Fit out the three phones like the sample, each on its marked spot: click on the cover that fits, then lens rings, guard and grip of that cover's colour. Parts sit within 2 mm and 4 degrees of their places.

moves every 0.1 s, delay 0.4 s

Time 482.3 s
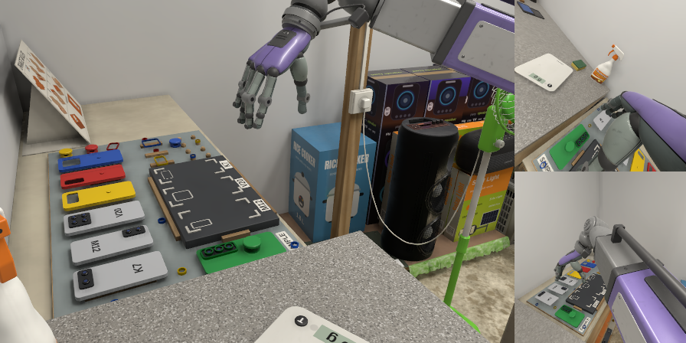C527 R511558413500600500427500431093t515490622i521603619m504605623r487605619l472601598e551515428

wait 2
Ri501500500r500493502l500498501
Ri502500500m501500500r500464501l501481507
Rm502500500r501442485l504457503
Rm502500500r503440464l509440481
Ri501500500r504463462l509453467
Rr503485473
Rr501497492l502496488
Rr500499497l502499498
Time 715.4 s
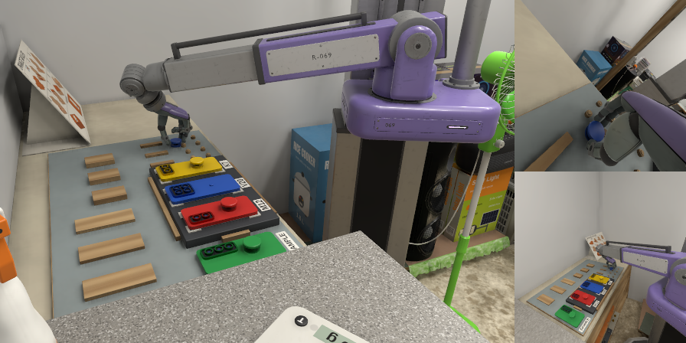C527 R441623544500600500577500563031t515524623i524570623m506570624r491532578l482532570e446568520

R501494500t501512497i499492499m499491498r500499496l502500496
R501487499r500499496l502500496
R502477497r500499496l501499496
R504469494500499499500t501513497r500499496l500499496
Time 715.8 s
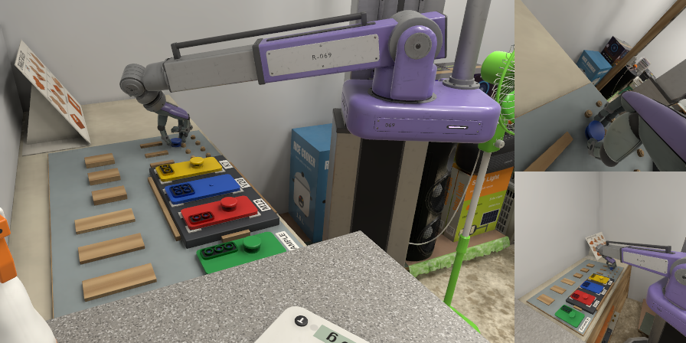C527 R440623544500600500577500563030t515526622i524572623m507571623r492531576l482531568e446568520

R509466481500496500500
R515469467500493500500i500494499r500499496l500500497
R521480456500491500500
R523491451500491500500r500500496
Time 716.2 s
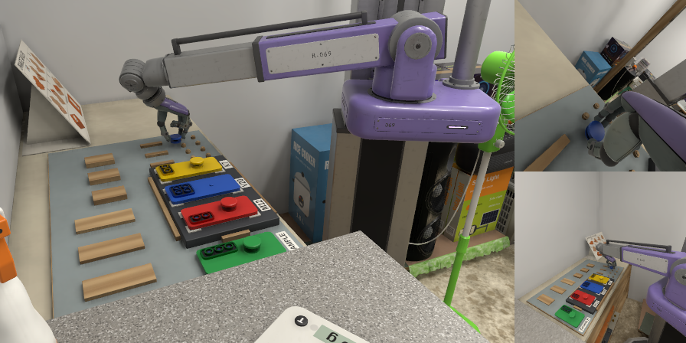C527 R441618544500600500577500563029t515526622i523570623m506569623r492530572l484531562e447564519

R524498448500490500500
R524499447500490500500i499494499r500500496l500501499
R524500448500490499500
R524500449499490499500
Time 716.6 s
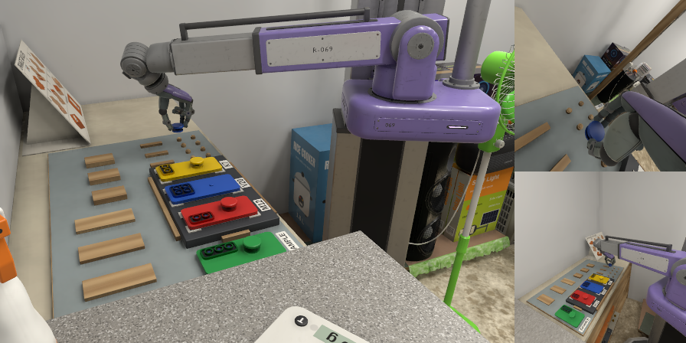C527 R446607533500600500572500570029t515525622i524570623m506569623r492529568l483530558e454554509

R524500448499490499500
R524500448499490500500
R524500448499490500500
R524499449499490500500
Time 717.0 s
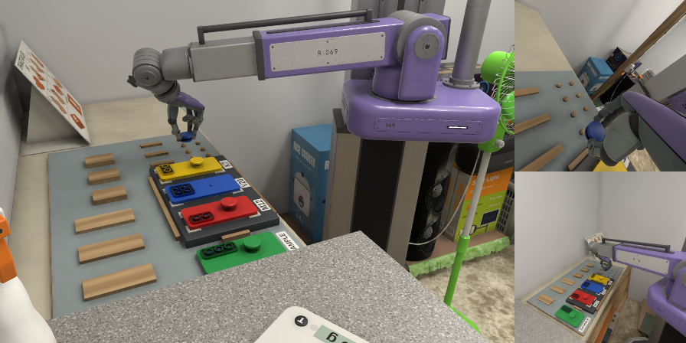C527 R455606512500600501562499579029t515525622i524570623m506569623r492529565l483531556e466554489

R524499448499490500500
R523501450500491500500
R520508457500492499500
R514515468499494499500
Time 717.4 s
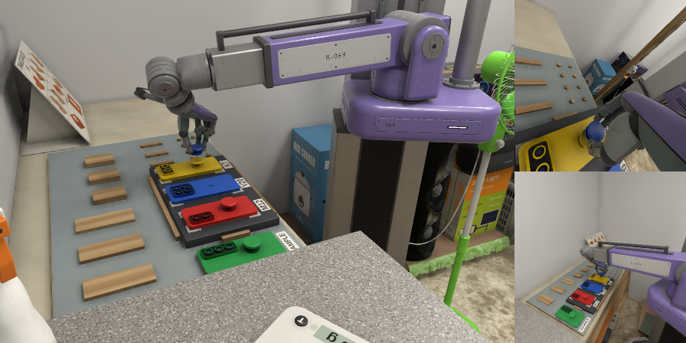C527 R464606491500600501550500587029t515525622i524570623m506569623r492529564l483531556e478554471

R507517482t500513497m501493498
R503516493499499500500
R501509499
R500503500
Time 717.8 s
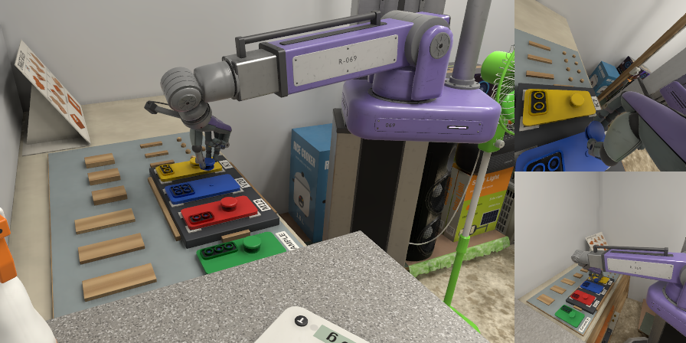C527 R473607472500600501538499592029t515525622i524570623m506569623r492529564l483531556e489555454

hold
hold
hold
hold
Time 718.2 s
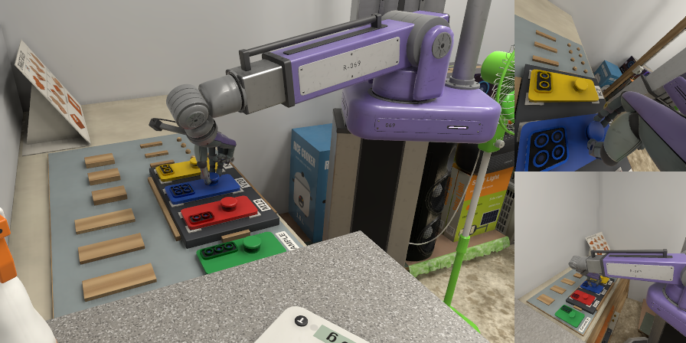C527 R475613467500600500535500594029t515525622i524570623m507569623r492529564l483531556e491559451

hold
R500500501
hold
Rt502514496
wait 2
R501501499
R501502499
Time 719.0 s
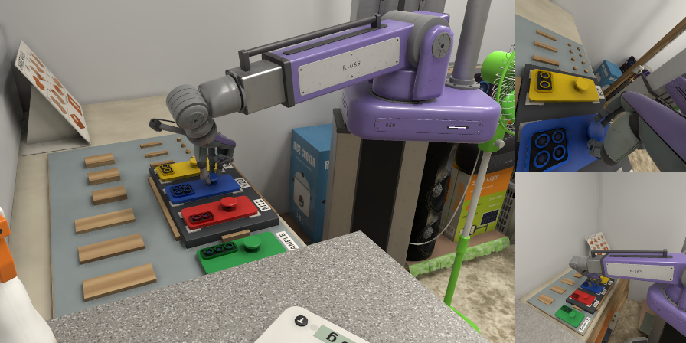C527 R475614467500600500535500594029t514525622i524570623m507569623r492529564l483531556e491559451

R501503499
R501502500
R501501500
hold
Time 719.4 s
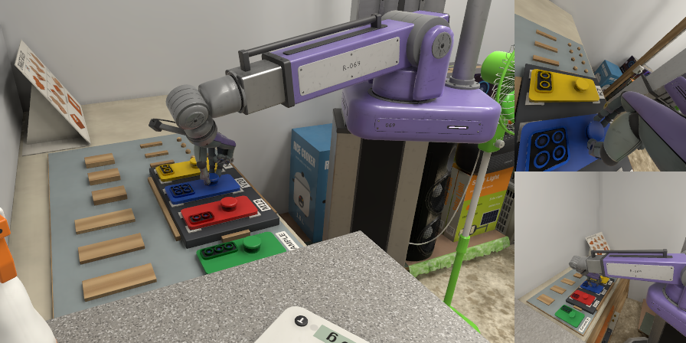C527 R475614467500600500535500594029t515525622i524570623m507569623r492529564l483531556e491560451

hold
Rt501507499i499497500m500496499r500500499
Rt499500500i500499500m499500500r500500501
Rt500499500i500501500m500501500r499500500
Rr500500499
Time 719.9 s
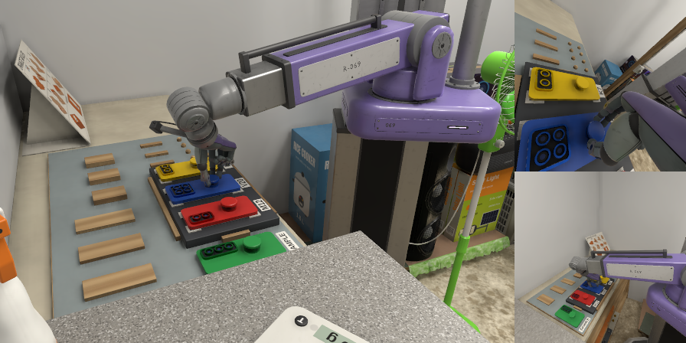C527 R475615467500600500535500594030t515525622i524570623m507569623r492529564l483531556e491560451

Rt500499500i500501500m500501500r500500499
Ri500501500m500502500
Rt500495500i500505500m500505500r500500501
Rm500505500r500500503l499501504
Rr499502509l500500506
Rl500500509
Rm500500499r499502508l500501507
Rt500500499r500501503
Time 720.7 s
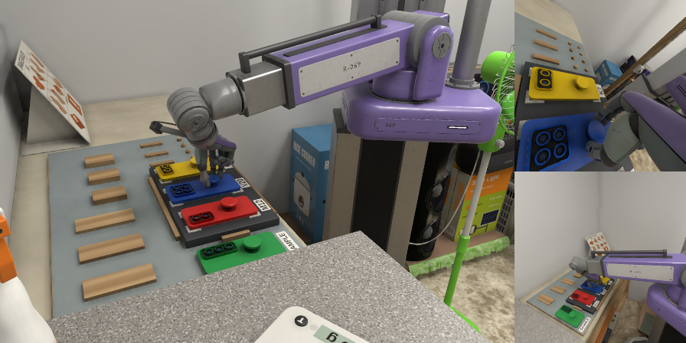C527 R475615467500600500535500594039t515521623i524575623m507574624r492529565l483531557e491560451

R500498500r500501503l500501502
R500495501l500500502
R500492501l500500504
R500490501r500500501
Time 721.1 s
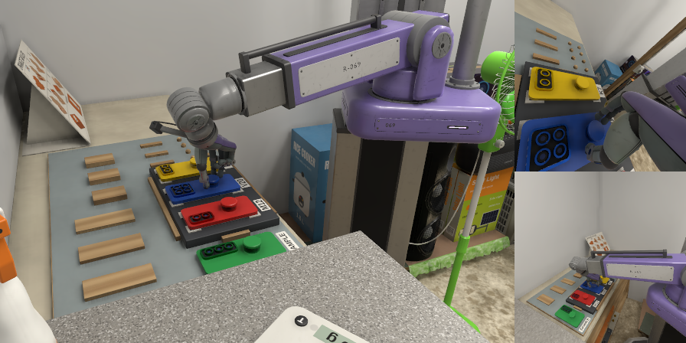C527 R475615467500600500535500594043t515519622i524577623m507576623r491531575l482532566e491560451

R500492501
hold
R500498500
hold
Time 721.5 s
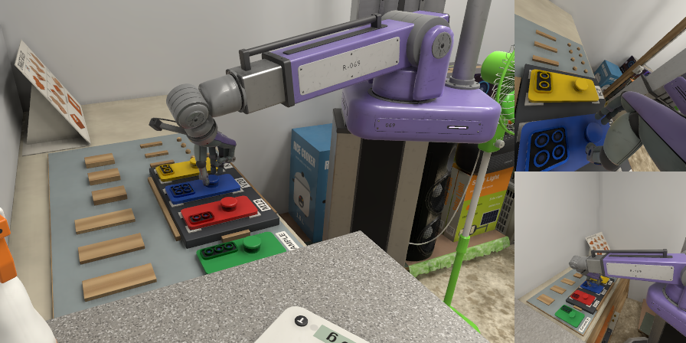C527 R475613467500600500535500594043t515519622i524577623m507576623r491531578l482532569e491559451

hold
Rt500501500i500495499m500499500
Rt500505500i500492499m500495500
Rt500508500i500490500m500492500
Rt500510500i500490500m500490500
Rt500510500i500491499m500489500
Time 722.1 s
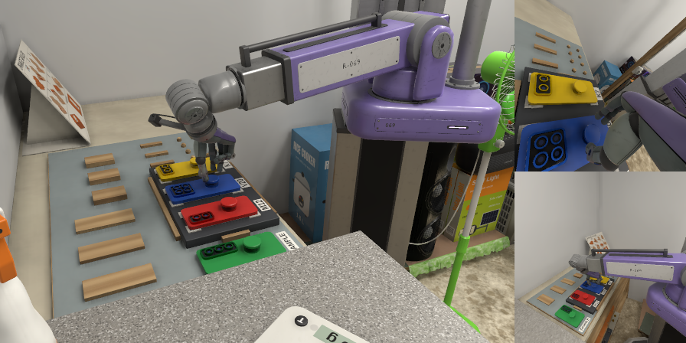C527 R475611468500600500535500594042t515519622i524576623m507576623r491531578l482532570e491557451

Rt500510500i500495499m500490500
Rt500508500m500495500
Rt500503500m500497500
Rt500502500
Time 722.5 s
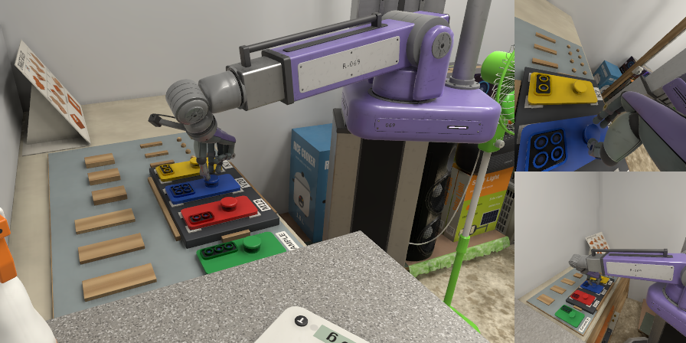C527 R475611468500600500535500594023t515528622i524564623m507566623r491531578l482532570e491557451

hold
hold
hold
Rt501507497i499501500m499496498r500500498
Rt500501500i500504501m499500500r500500499
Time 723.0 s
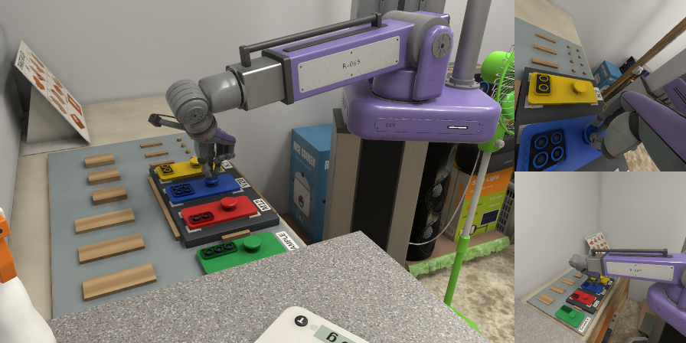C527 R475611468500600500535500594008t515536622i524561622m507558623r491531578l482532570e491557451

Ri500500501m500501501
hold
Ri500496500
Ri500499500m500499500
R501500500i500497499m500500499
R501503500
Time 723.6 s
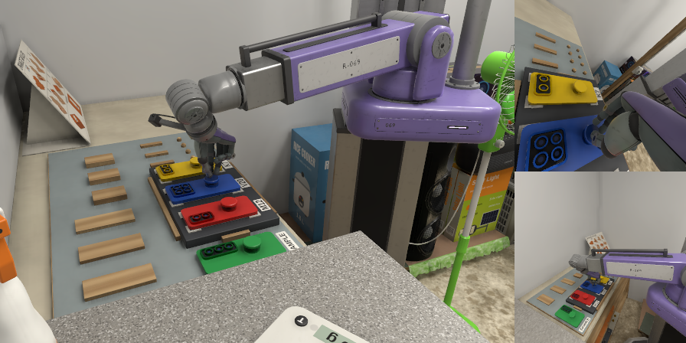C527 R475611468500600500535500594007t516539621i524563623m506557623r491532578l482532570e491557451

R501507500
R500508500
R500510500t500501500i500505501
R500511500t500511496i499499500m500495498r500499497l501500498
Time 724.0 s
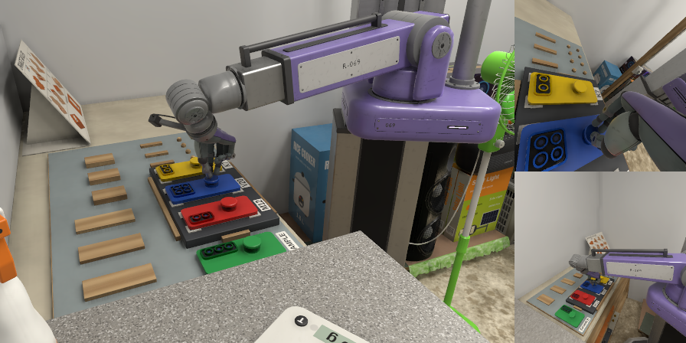C527 R475612468500600500535500594005t515538622i524558622m506558622r491532578l482532570e491558451

R500511499t502522489i498492497m499490495r500499496l501499496
Rt503530482i497485494m499485492r500499496l502499496
Rt502519489i498490496m499491496r500499496l502499496
R500505498t502512492i498491497m501495498r500499496l501500496
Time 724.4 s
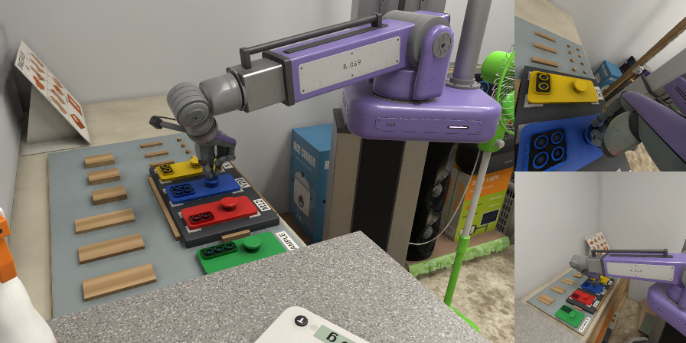C527 R475613468500600500535500594002t517541620i524560622m506557621r491532578l482532570e491559451

R500501498t503512493r500499496l501499496
R500498498t502509495i499492498m501499500r500499496l501500496
R500496499t501506496i499493498m500501500r500499496l501500496
Rt498485506i501499500m501510505r500502507l499501507
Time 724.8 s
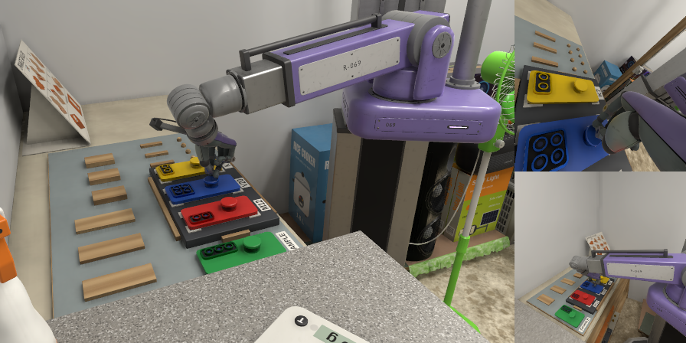C527 R475613468500600501536499593000t516553615i523558621m504547617r491530574l483531564e491560451

Rl499501508
hold
Rm500504502l499501505
Rt499495501i500502501m500504501
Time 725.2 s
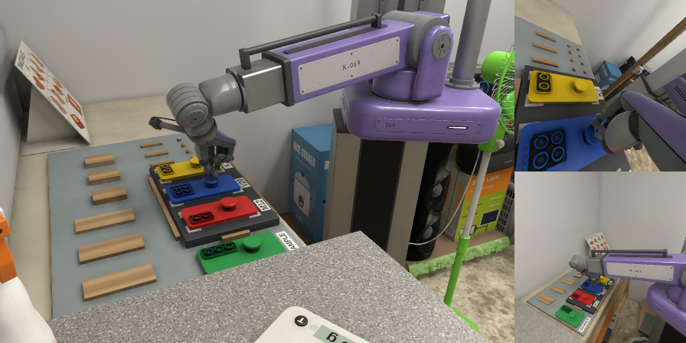C527 R475612468500600500535500594000t517551616i523559622m506548618r492529570l484531559e491559451

R500493500t499491501i500506501m500507500l500501503
R500485500500499500500t499486501i500508501m500511500
R501473500500496500500t500488500i500510500m500511500
R501464500500492500500t500490500i500511500m500510500
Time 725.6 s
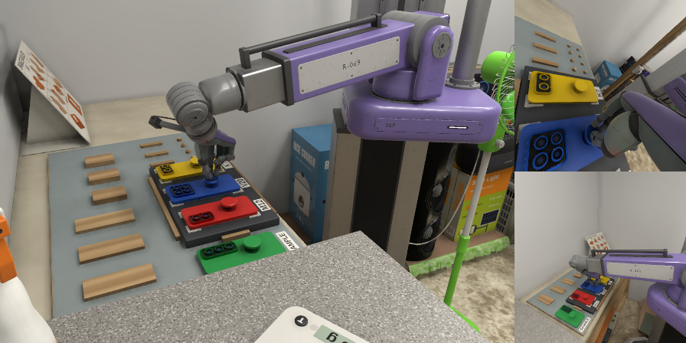C527 R475612468500600500535500594004t516539621i524558622m506557623r492531578l482532569e491558451

R501464500500491500500t500491500i500511500m500510500
R501473500500491500500t500490500i500511500m500510500
R500484500500494500500t500489500i500511500m500511500
hold
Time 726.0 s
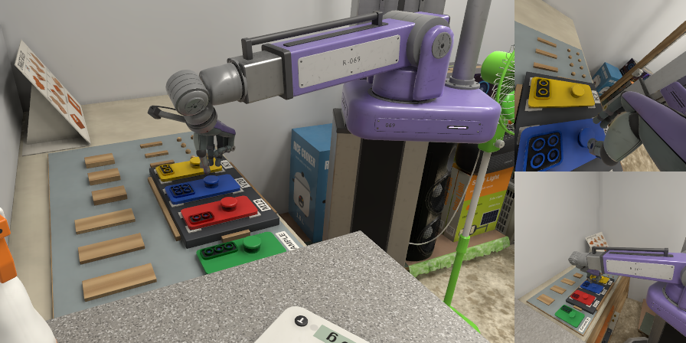C527 R475605468500600500532500595029t515525622i524568623m507570623r492532578l482532570e492554451

hold
hold
hold
hold
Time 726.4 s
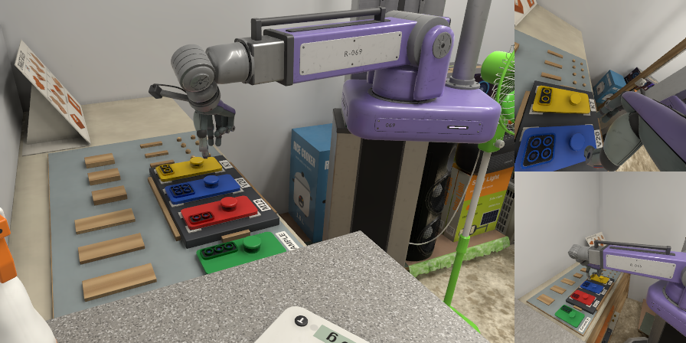C527 R475595468500600500522500597055t515513622i524583623m507583623r492532578l482532570e495544451

hold
hold
hold
hold
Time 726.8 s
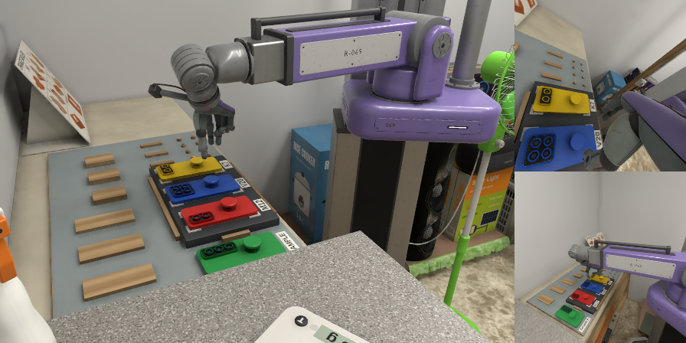C527 R475595468500600500522500597060t515510622i524585623m507585623r492532578l482532570e495544451

hold
hold
hold
hold
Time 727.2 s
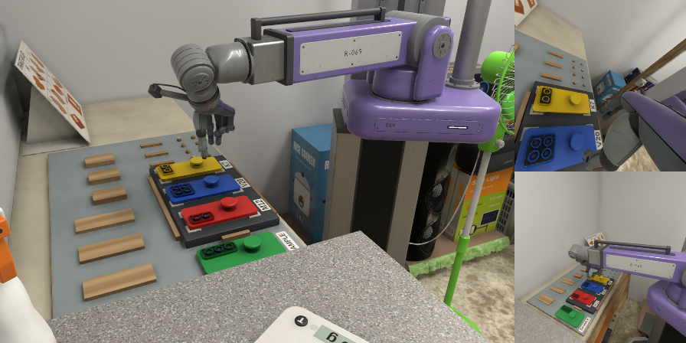C527 R475595468500600500522500597060t515510622i524585623m507585623r492532578l482532570e495544451

done
